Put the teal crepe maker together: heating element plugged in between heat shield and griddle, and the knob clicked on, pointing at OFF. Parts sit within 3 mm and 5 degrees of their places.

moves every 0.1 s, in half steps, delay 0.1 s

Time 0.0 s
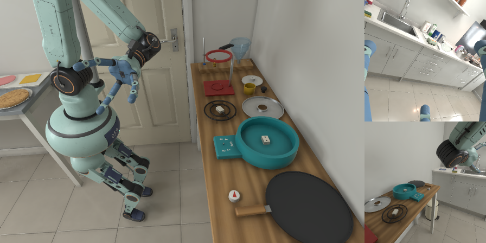C542 R443570357467508406406495533142t500418647i571541647m429541647e403503426

hold
B502499501
B506495503
B511489506
B517484508
B523479511
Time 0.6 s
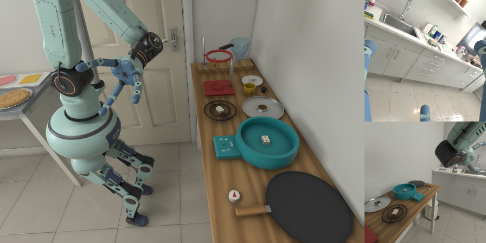C542 R446569354468507405405495531142t500418647i571541647m429541647e405503424

B528475513
B532472516
B536469517
B538467518
B540465519
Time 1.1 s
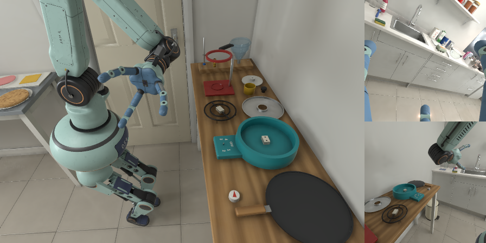C542 R465570340474508404404495526142t500418647i571541647m429541647e419503408

B540464520
B540465520
B539466519
B537467518
B535470517
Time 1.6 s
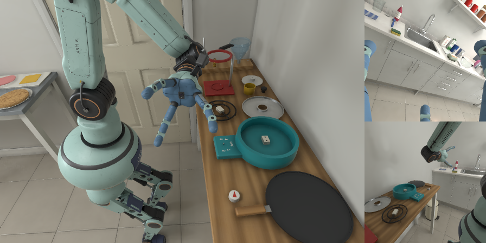C542 R491570324481508402402495519142t500418647i571541647m429541647e439503389

B531473515
B526476513
B522480511
B517485508
B511490506
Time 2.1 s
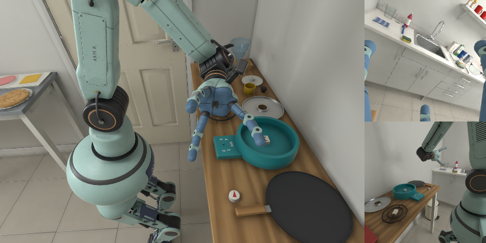C542 R509570314486508401401495514142t500418647i571541647m429541647e455504375

B505496503
hold
hold
hold
hold
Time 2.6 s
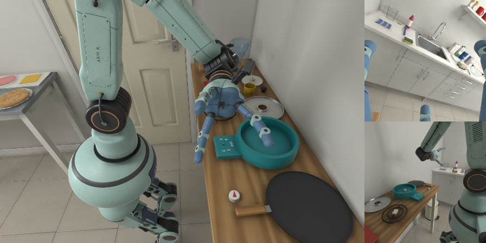C542 R511570313487508401401495513142t500418647i571541647m429541647e458504373

hold
hold
R510512519508500487500t500502500i498499500m502499500
R523524539516502470500t500512500i490494500m510494500
R535530556525504459500i490494500m510494500
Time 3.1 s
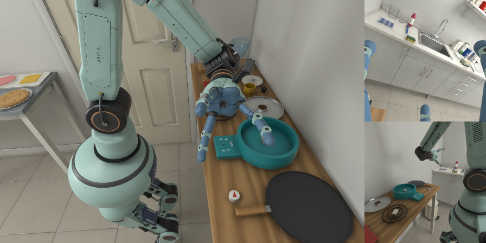C542 R513572316487513402401502513142t500420647i569540647m431540647e458504373

R541534565530506450500t500510499i491495499m509495499
R541532571532508448500t500506499i491495499m509495499
R542530573532512448500t500505500i490495500m510495500
R544526575534516449500t500505500i489494500m511494500
R544524575534518449500t500507500i489494500m511494500
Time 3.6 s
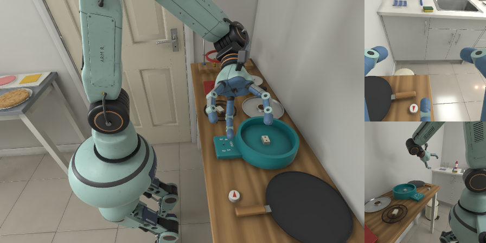C542 R524581335492544410413541527108t500435646i552530647m448530647e459504375

R542522575534522451500t500508500i490494500m510494500
R542520577534524453500t500509500i490494500m510494500
R542520577535528455500t500509500i491494500m509495500
R540520578537530455500t500509500i496497500m504497500
R540520576535532457500t500508500i497498500m503498500
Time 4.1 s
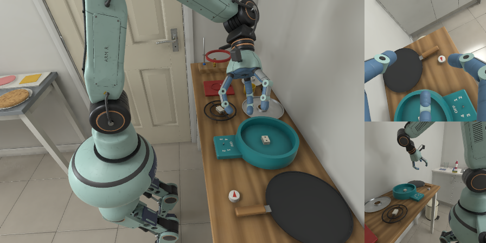C542 R536588357500572430447559561076t500448646i537521647m463522647e462505377

R540522578535534459500t500501500
R540526578536536463500t500510499i484491496m516491496
R540528578536536465500t500505500i499500500m501499500
R540532580538538467500t500505501
R540536580538540469500t500501501
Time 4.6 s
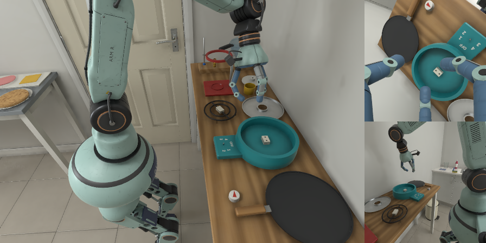C542 R547595380509589455493545589058t500458646i530518646m470517646e465506379

R540542578539542471500t500501500
R538548578539544473500m499501500
R538554578539544475500
R538558578539544477500
R538562576540544479500
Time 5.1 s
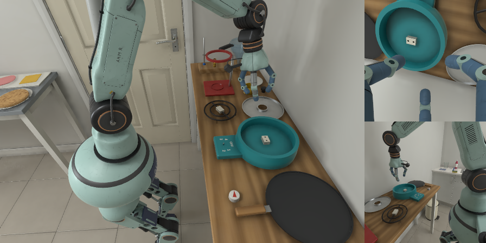C542 R558607403520596483539509592065t500459647i535520647m465520647e472509382

R538568574540544481500
R536572574540544485500
R533574570541542487500
R532570564537540489500
R527566557533536492500
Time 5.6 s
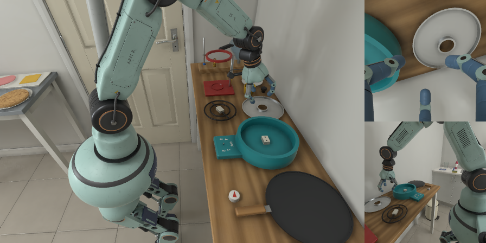C542 R568626424532595507571472564065t500459647i535520647m465520647e483515388

R522556548527528492500
R516544534521522493500
R508524519514512496500
hold
R500502498
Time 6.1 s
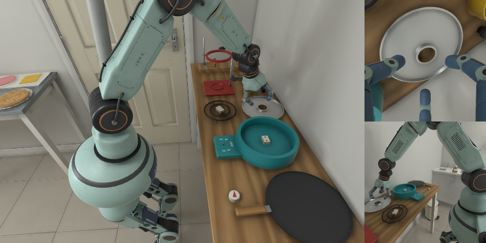C542 R573636434539591517581458541065t500459647i535520647m465520647e491522393

hold
hold
R504506503497500506500
R513512504492500515500
R521518507489500522500
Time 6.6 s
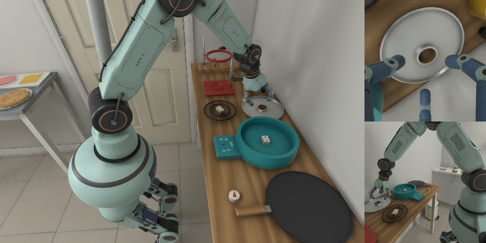C542 R573638434535592516582461542065t500459647i535520647m465520647e492523393

R523522509487500526500
R525522509488500530500
R525524509488500530500
R523526509487500526500
R519528508489500524500
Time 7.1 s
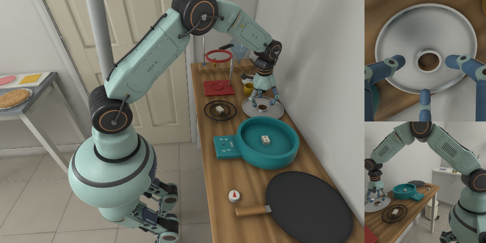C542 R579644436510599505588489545065t500459647i535520647m465520647e504537399

R513536504492500515500
R506542501497500506500
R502536502498500502500
R500524500
R500514500
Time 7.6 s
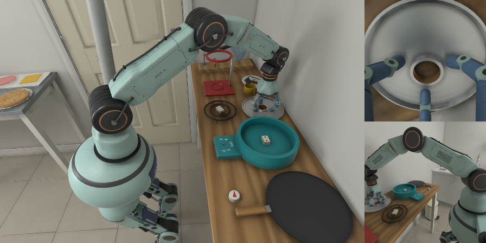C542 R581653437500600499589500546065t500459647i535520646m465520647e512551403

hold
hold
R500506500t500505500i497498501m504498500
R500504500
Rt500505500i496498501m504498500
R500504500t500505500i496498500m504498500
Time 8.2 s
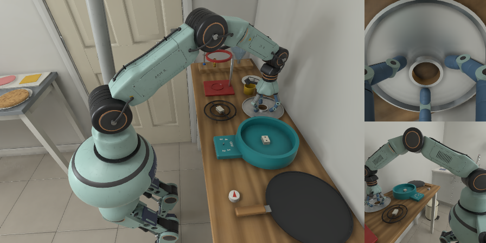C542 R582653437500600500589500546060t500463647i534520646m468519646e512551403

Rt500505500i496498500m504498500
Rt500505500i496498500m504498500
Rt500505500i496498500m504497500
Rt500499500i496498500m504497500
Rt500499500i496498500m499500500
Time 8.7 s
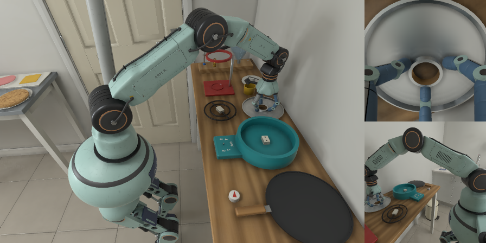C542 R582653437500600500589500546050t500469647i531518646m473516647e512551403

R500504500500500500500i496498500m499500500
Ri496498500
hold
R500500498t500506499i494497499m507496498
R500476498t500514495i484491494m518490493
R500448498t500522491i475485488m526485487
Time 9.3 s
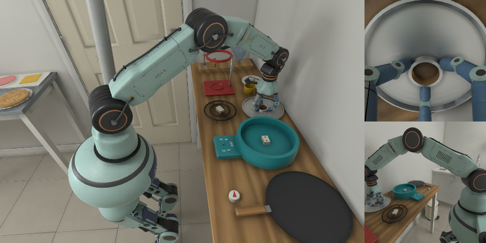C542 R581653437500600500589500546046t500469647i527516646m474515646e512551403

R498424498t500522491i474484486m526485486
R497416492t500521491
R491424465
R484444436
R477470412
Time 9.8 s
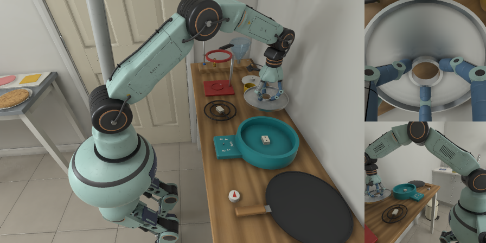C542 R580634432501600500589500546043t500471646i526516646m475515646e507541400

R473490401
R473500397
R472502395
R472502395
R471502397
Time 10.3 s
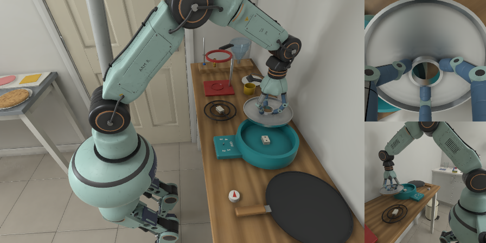C542 R573632405501600500589499546043t500471646i526516646m475515646e500528386

R474506405
R477510416
R481512434
R488512451
R494508472
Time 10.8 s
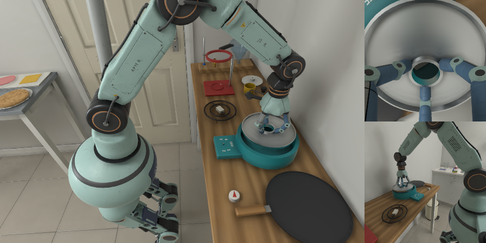C542 R567634382501600500589499546043t500471646i526516646m475515646e495523376

hold
hold
hold
R500502502
R501506504500500498500
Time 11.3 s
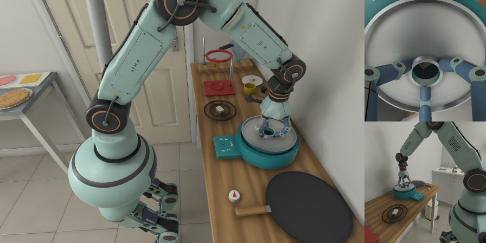C542 R567635380501600500589500546043t500471646i526516646m475515646e495523375

R500518502
R498530500
R500538500
R500536500
R500528500
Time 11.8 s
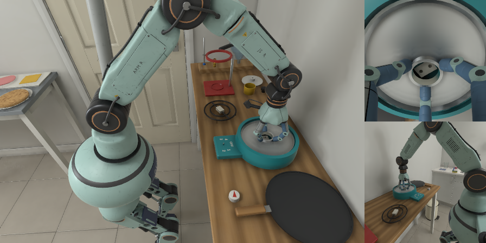C542 R567643380501600500589499546043t500471646i526516646m475515646e498525375

R500518500
R498510500
hold
R500502500
hold
Rt500515494i481487491m519489491
R500500500t500505499i493495498m507496498
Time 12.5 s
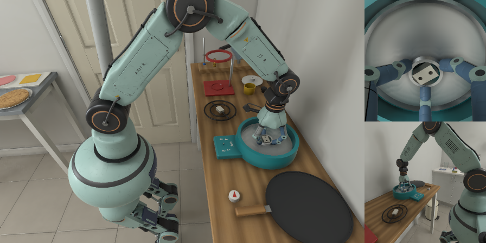C542 R567646380501600500589499546043t500470646i526515646m475514646e500527376

R498498500t500499500i501501500m499500500
Rt500497500i502502500m497502500
Rt500496500i504502500m496502500
Rt500494500i506503500m494504500
Ri504502500m495503500
hold
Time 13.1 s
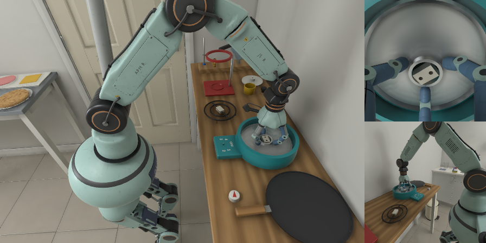C542 R567646380501600500589499546056t500464646i532519646m469518646e500527376

hold
R500472500502500498500m501500500
R498446502503500496500t500506499i493495499m508495499
R489432511505500493500t500502500i498499500m502499500
R479430527507500491500t500508499i490494498m509494498
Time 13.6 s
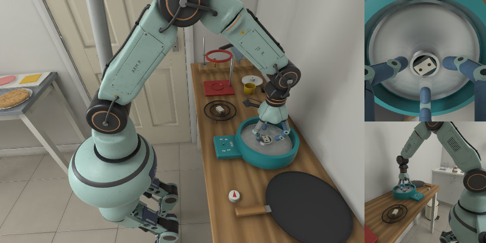C542 R566638381504600501589496546053t500465646i530517646m471517646e496524375

R462454553507500489500t500498501i502501501m498501501
R447482575509500489500m497502501
R440496586509500489500
R440500586509500489500
R438500586509500491500
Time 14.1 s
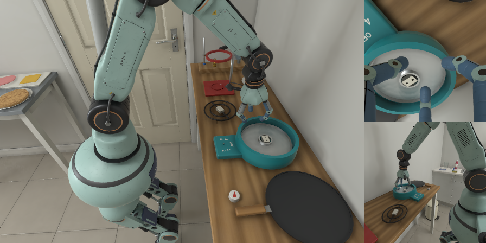C542 R554630398515599508588483545055t500464647i530518647m470518647e481513378

R438500585509500491500
R440502584509498489500
R442504584509498491500
R444508582507500493500
R449514575
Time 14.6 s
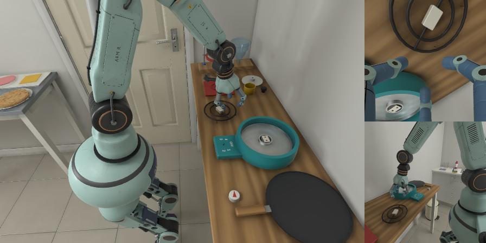C542 R538630422524596515585472543055t500464647i531518647m469518647e470508382

R459514562
R470512546
R483506522
R495502507
R500500500
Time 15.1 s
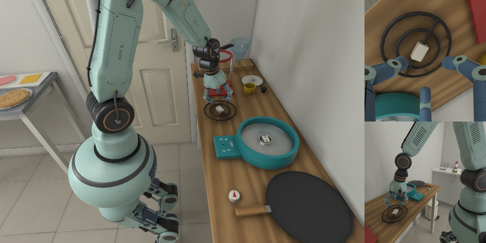C542 R529633434525596516585471543055t500464647i531518647m469518647e469508387

hold
Rt500496500i492495500m508495500
Ri494497502m506497502
Ri494497502m506496502
Ri493496500m507496500
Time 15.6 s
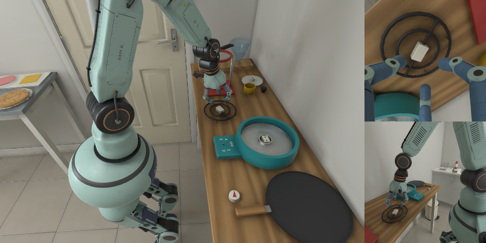C542 R529633434525596516585471543050t500461647i526515648m474515648e469508387

Ri491495499m509494499
Ri491495498m508495498
hold
Ri497498499
hold
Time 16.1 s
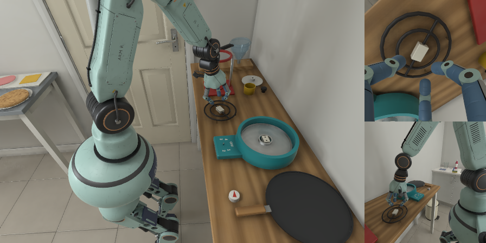C542 R529633434525596516585471543034t500460647i515509647m484509647e469508387

hold
R504508503497500506500
R511518507492500513500
R517526508488500518500
R517532510485500522500
R517534510485500524500
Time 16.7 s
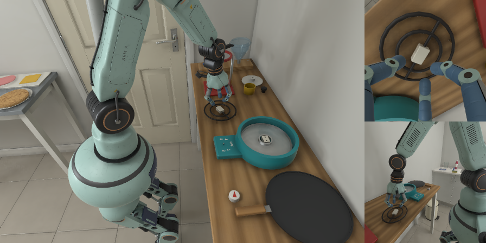C542 R531636435516598511587480544034t500460647i515509647m484509647e474511391

R515536508487498522500
R511540505490498513500
R506544503495500507500
R502538502
R500528500
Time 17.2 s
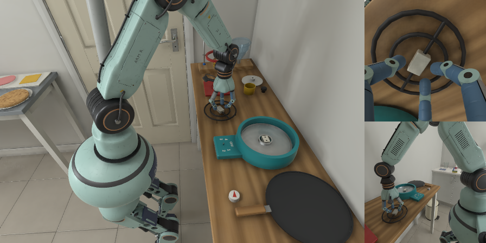C542 R534647437500600500589500546034t500460647i515509647m484509647e487521399

R498514500
hold
hold
hold
Rt500505500i496498500m504498500
hold
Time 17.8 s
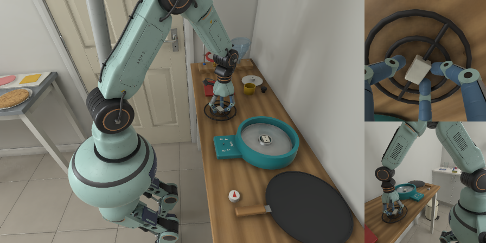C542 R534651437500600500589500546034t500460647i515509647m484509647e489523401

Rt500505500i496497500m504498500
Rt500506500i495497500m505497500
Rt500506500i495497500
Rt500506500i495497500m505497500
Rt500500499i494496499m500500499
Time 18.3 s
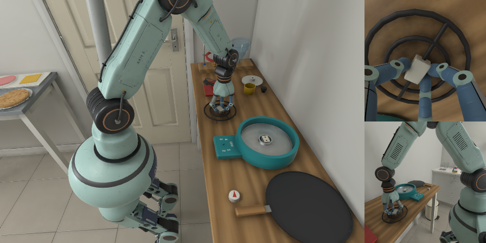C542 R534651437500600500589500546020t500468647i509506647m490506647e489523401

Rt500508497i490493494m509494494
R500500500t500523490i476484479m525485480
Rt500536482i466479464m535479466
R500494500t500538479i464478460m536478461
R500470500i464478459
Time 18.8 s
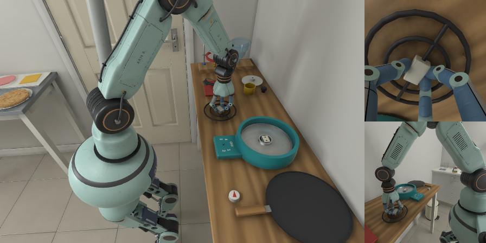C542 R534651437500600500589500546013t500470646i505504646m495504645e489523401

R500444500t500536480
R501424496
R508418487500504500500
R523432463500510500500
R541452438500514500500
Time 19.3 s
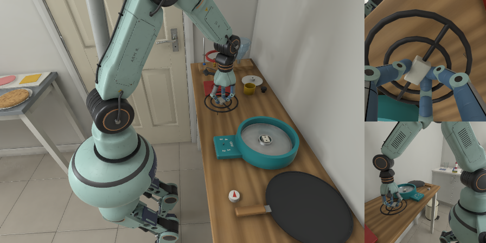C542 R535636435500600501589499545012t500471646i504504646m495505645e482516395

R552476419500518500500
R557494410498520502500
R559500408498520500500
R559500408500520500500
R557500408500520500500
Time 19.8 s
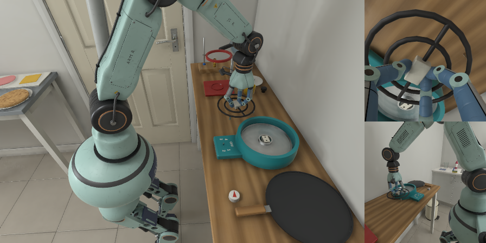C542 R548629414500600501595500530012t500471646i504504646m495505645e484516386

R557500408498520498500
R557500408498520498500
R555500410500520500500
R548510421500518500500
R542520434498514498500
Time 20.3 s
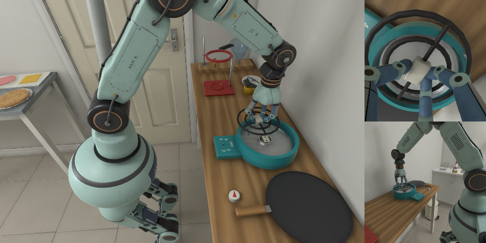C542 R564629389500600501599500511012t500471646i504504646m495505645e492520378

R523532463498508498500
R507538489
R500524500
R498508502500500500500
hold
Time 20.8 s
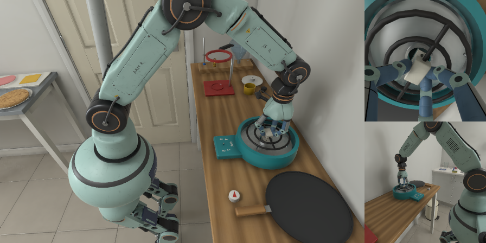C542 R570637380500600500600500504012t500471646i504504646m495505645e498525375

hold
R500502502496500502500
R501504504494498503500
hold
R500500502
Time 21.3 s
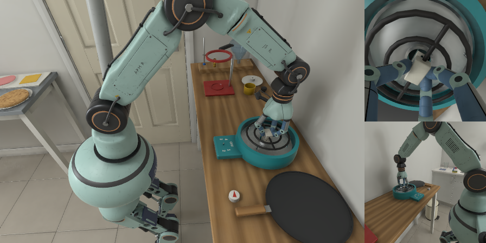C542 R570638381499600498600501505012t500471646i504504646m495505645e499526376

R500510500
R500522500
R500524500
R500518500
R500508500
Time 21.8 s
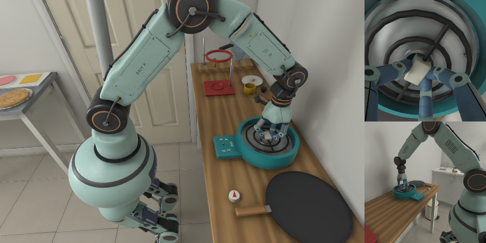C542 R570642381499600498600501505012t500471646i504504646m495505645e501528376

R500502500
hold
Rm535478462
R500504500t500537478i463477455m537477458
R500512500t500539476i462476452m538477455
R500520500
R500530500
R500536500m538476455
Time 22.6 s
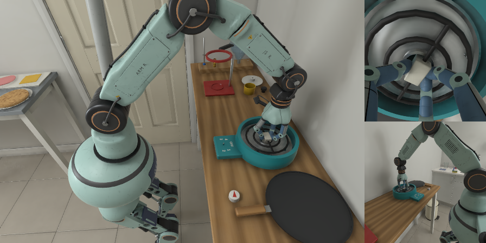C542 R570643381500600498600501505012t500472645i504505645m495505644e501528376

R502534500
R502530500
R500516500
R500502498
R500500500
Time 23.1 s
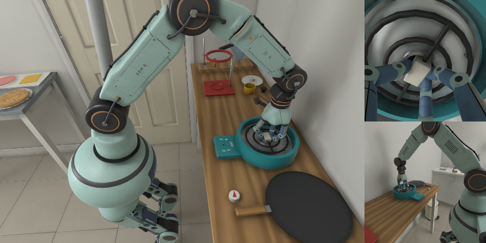C542 R570643381499600498600501505011t500472645i504504645m495504644e502529376

hold
hold
R502496500
R502494498
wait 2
Rt500503498i488491489m512491490
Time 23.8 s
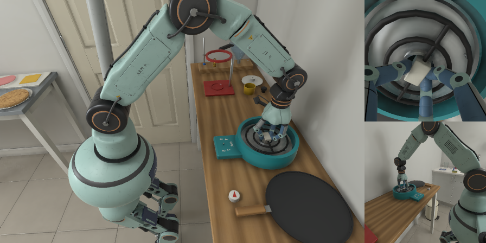C542 R570643381499600498600501505012t500472645i504505645m495505644e501528376

Rt500475499i512505501m488505502
Rt500472498i512505501
Rt500473498i510505502
Rt500499501i506503502
Rt500510504
